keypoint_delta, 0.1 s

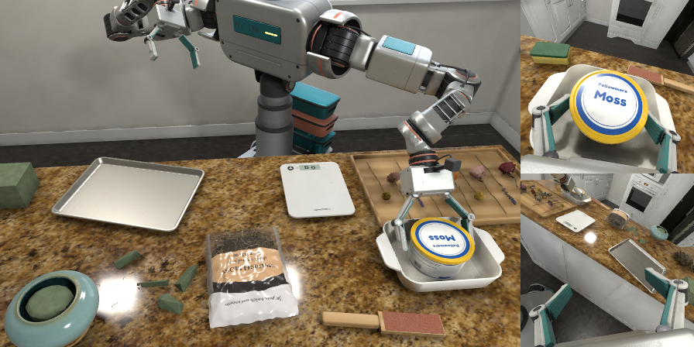R -259 490 1176, 25 62 -74, -68 -43 -59, 144. L 382 669 590, 7 66 -75, -100 -1 -10, 137. Camera 711, 0 62 79, 100 1 0

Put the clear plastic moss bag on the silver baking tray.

R500500501503501502497497496 L496451520493500499507500501
